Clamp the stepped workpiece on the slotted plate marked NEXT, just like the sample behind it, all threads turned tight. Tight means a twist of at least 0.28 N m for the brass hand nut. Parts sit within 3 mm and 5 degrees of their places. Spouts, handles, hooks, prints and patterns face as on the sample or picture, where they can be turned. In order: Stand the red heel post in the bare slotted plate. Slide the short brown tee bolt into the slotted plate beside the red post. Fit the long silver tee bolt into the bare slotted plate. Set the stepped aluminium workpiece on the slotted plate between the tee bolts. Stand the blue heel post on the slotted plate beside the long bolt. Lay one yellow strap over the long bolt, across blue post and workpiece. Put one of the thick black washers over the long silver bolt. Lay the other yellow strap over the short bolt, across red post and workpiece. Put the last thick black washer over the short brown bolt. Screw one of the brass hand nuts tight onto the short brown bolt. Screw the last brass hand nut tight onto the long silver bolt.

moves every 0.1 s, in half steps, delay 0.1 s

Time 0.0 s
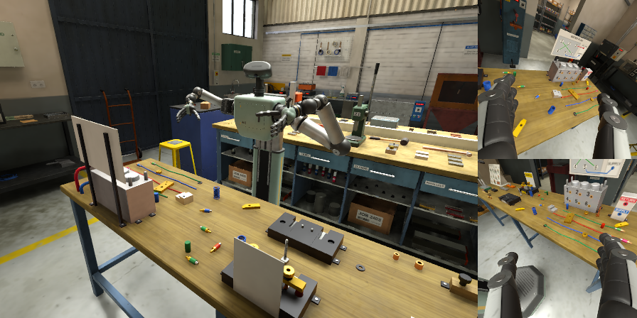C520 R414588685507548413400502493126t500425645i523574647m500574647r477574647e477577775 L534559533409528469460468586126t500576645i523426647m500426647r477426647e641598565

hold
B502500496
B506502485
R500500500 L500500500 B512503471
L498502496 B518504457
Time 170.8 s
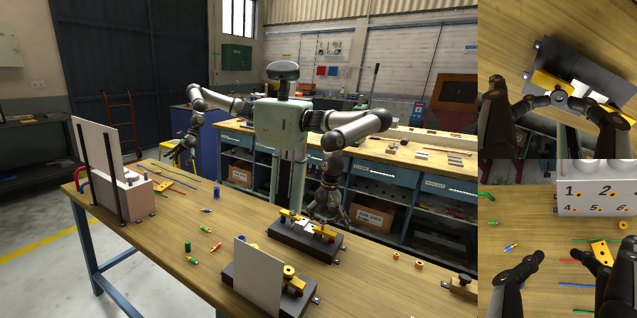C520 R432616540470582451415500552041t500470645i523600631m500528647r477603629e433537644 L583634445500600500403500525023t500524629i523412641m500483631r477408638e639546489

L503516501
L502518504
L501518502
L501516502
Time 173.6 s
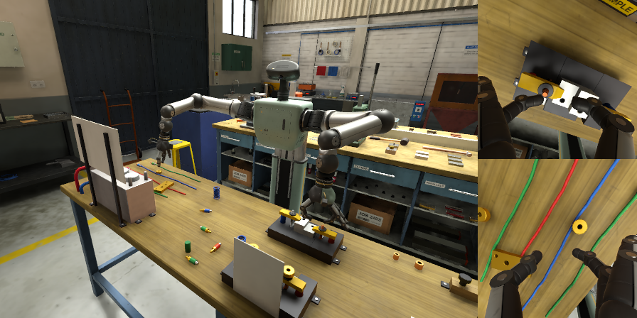C520 R385640600483598496506505600048t500466645i523600631m500532647r477603629e433554665 L576634447494599488406499533039t500530629i523399631m500472631r477399630e642547490

R462518550502524480500 L445460514473518513500
R467518541503520481500 L445460514473516513500e507488506
R479520528502514488500 L447460513473516513500
R490522517502510495500 L447460513473516513500
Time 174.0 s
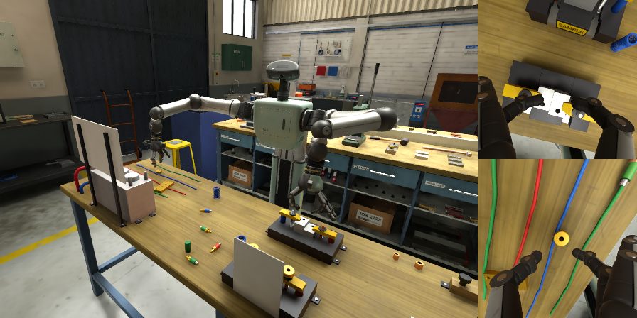C520 R377644610498600499523501597048t500466645i523600631m500532647r477603629e431554659 L563625449482593469411498545039t500530629i523399631m500472631r477397629e646546492

R497518510 L451462513475516512500
R499514503 L457466511479514511500
R501510502500500500500 L467474509482512509500
R503504501 L477482507488508507500
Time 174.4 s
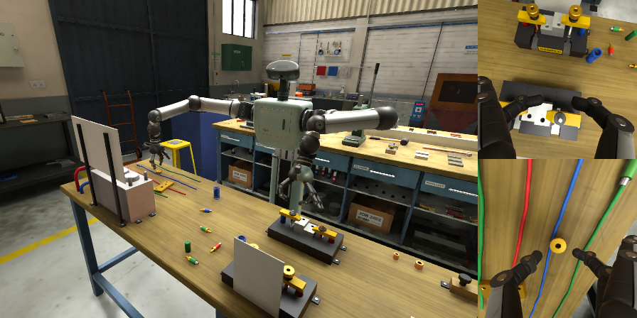C520 R376649612500600500526500597048t500466645i523600631m500532647r477603629e430556657 L552617451470585456416499555039t500530629i523399631m500472631r477397629e646545493

L491490504
L498496501498502501500
R503498501
hold
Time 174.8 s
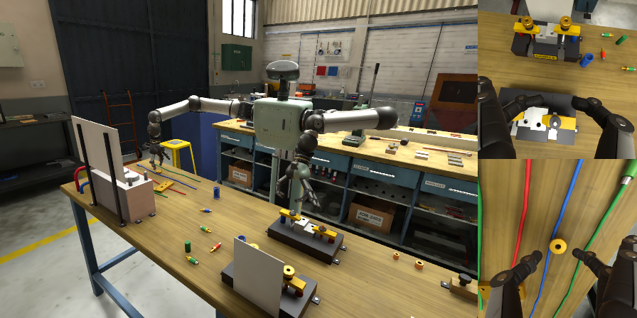C520 R376649612500600500526500597048t500466645i523600631m500532647r477603629e430556656 L550615452467582453418500557039t500530629i523399631m500472631r477397629e646545493

hold
hold
L504500500
R504498498 L506502498
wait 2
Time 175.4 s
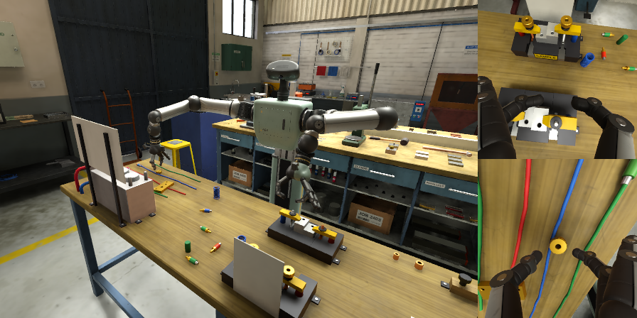C520 R376650612500600500526500597048t500466645i523600631m500532647r477603629e430556656 L550616451467582453418500557039t500530629i523399631m500472631r477397629e647545493

hold
R505510502
R505524502
R505532502
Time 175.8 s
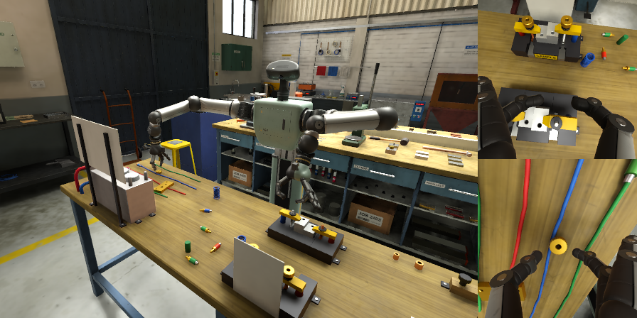C520 R376651612500600500526500597048t500466645i523600631m500532647r477603629e430556656 L550616451467582453418500557039t500530629i523399631m500472631r477397629e647545493

R505532502
R504526500
R503518501
R503508501
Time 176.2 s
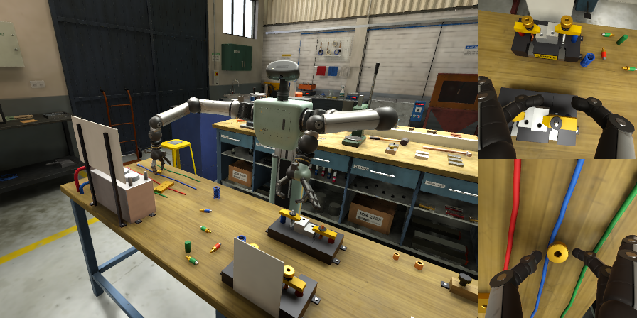C520 R377658612500600500526500597048t500466645i523600631m500532647r477603629e430559656 L550616451467582453418500557039t500530629i523399631m500472631r477397629e647545493

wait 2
Rt500502500i500502498m500498500
Rt500505500m500495500
Rt500509500m500491500
Rt500511500i500503497m500489500
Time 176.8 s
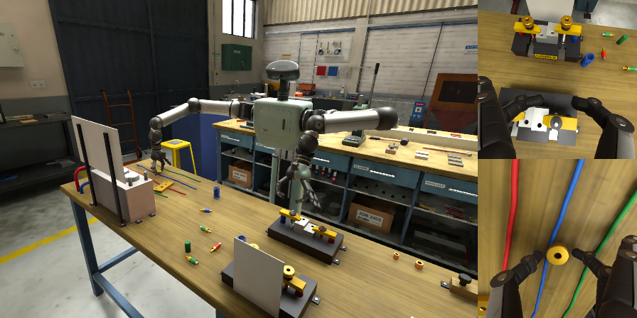C520 R377659612500600500526500597045t500467645i523600632m500530647r477603629e430560656 L550616451467582453418500557039t500530629i523399631m500472631r477397629e647545493

Rt500504499i500503497m500495499r500499501
Rt500510497i500501499m500485495r500496504
Rt500517494i500498501m500475490r500494505
Rt500521492i500495504m500470486r500494505
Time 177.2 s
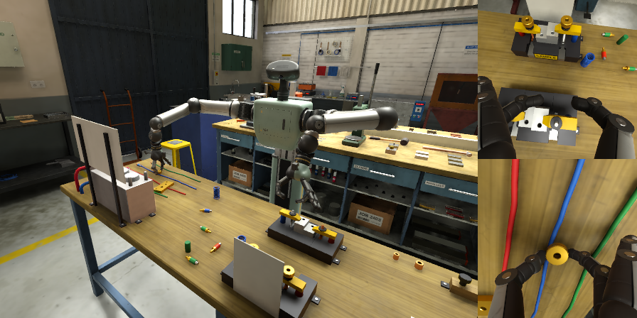C520 R377659612500600500526500597031t500474645i523599633m500523646r477602630e430560656 L550616451467582453418500557039t500530629i523399631m500472631r477397629e647545493

Ri500495504m500471487r500494505
Rt500521493i500496503m500470487r500494505
Rr500493505
Ri500498502
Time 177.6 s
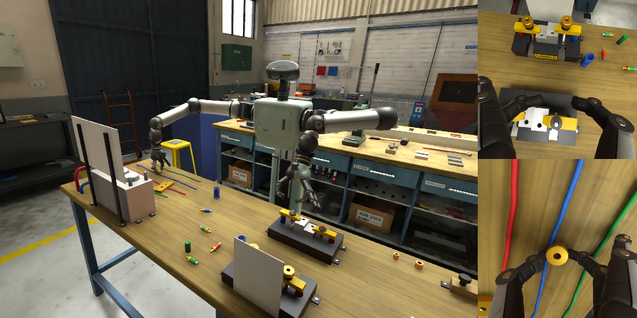C520 R377659612500600500526500597028t500476644i523592638m500522646r477595636e430560656 L550616451467582453418500557039t500530629i523399631m500472631r477397629e647545493

hold
R503494501r500497502
R503478501t500520492r500496502
R504458498498500501500
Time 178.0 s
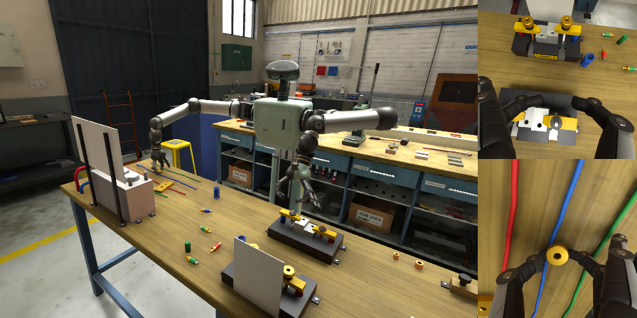C520 R377659612500600500526500597028t500476644i523588640m500522646r477589640e430560656 L550616451467582453418500557039t500530629i523399631m500472631r477397629e647545493

R513432490498496505500
R526416479498490512500i500501499r500496502
R542424461497482519500
R555448450496476521500i500501499r500496502
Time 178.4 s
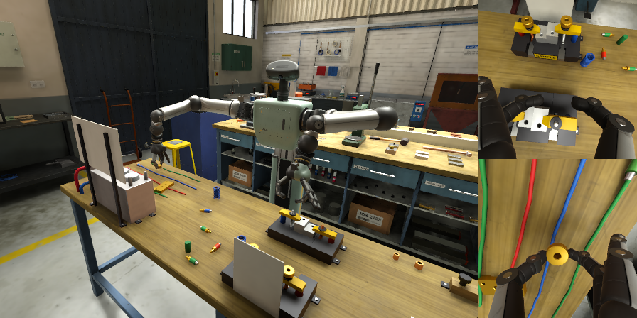C520 R379646609495600499522502597028t500476644i523588641m500522646r477584642e432556662 L550616451467582453418500557039t500530629i523399631m500472631r477397629e647545493

R563462438496472521500e506490515
R568470429498470516500r500497501e500480489
R569472426503470501500e492474460
R568474427506470489500r500497501
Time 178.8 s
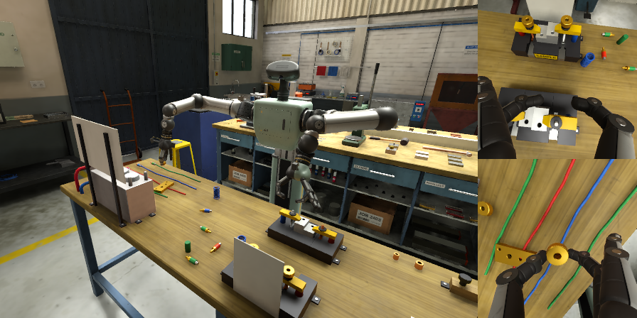C520 R392637596481598494501507600028t500476644i523584643m500522646r477580644e433553666 L550616452467582453418500557039t500530629i523399631m500472631r477397629e647545493

R561476432510472481500
R550478443511476478500e495456420
R539482458508482482500e500460431
R526486474504488488500
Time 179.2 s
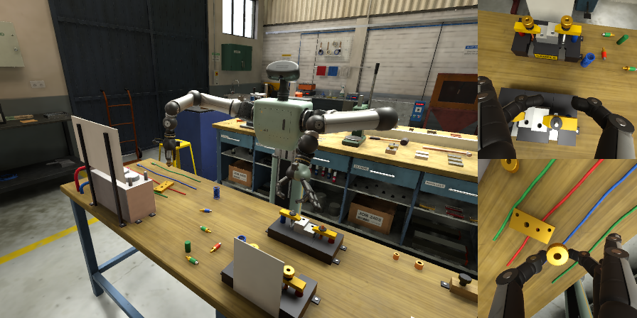C520 R405632581494600498481501598028t500476644i523584643m500522646r477578645e431546651 L550616451467582453418500557039t500530629i523399631m500472631r477397629e647545493

R513494490501494493500
R504496498
R501498502
L501498502
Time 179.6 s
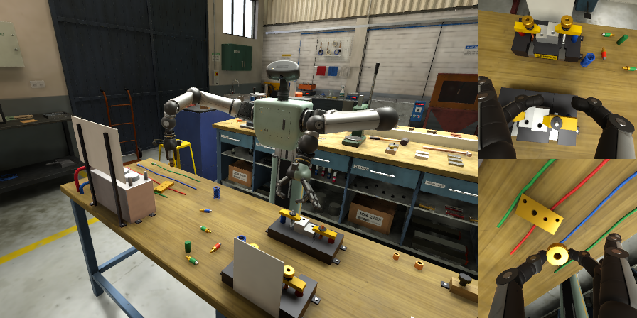C520 R408631578500600500475500597028t500476644i523584643m500522646r477578645e431543646 L551616451467582453418500557039t500530629i523399631m500472631r477397629e647545493

hold
hold
B500502503
B501506513
B503512528
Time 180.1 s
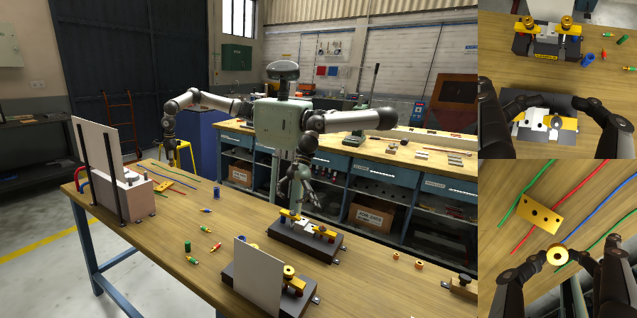C520 R408631577500600499475501597028t500476644i523584643m500522646r477578645e432543645 L551616451467582453418500557039t500530629i523399631m500472631r477397629e647545493

B504519542
B505525553
B506529561
R505496502501500502500 B506532568
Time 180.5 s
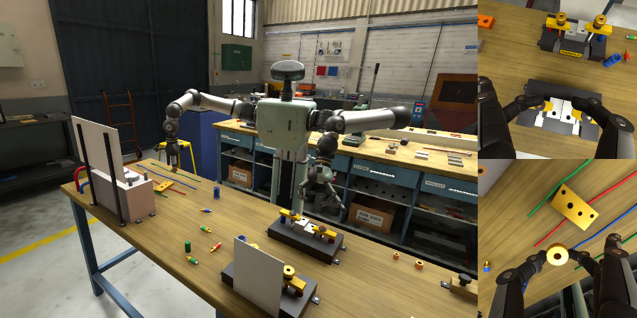C520 R420631552501600499464501593028t500476644i523584643m500522646r477578645e435543622 L576616444473582449412500547039t500530629i523399631m500472631r477397629e667545497

B506533571
B505533571
R502496504 B505531567
B505528562
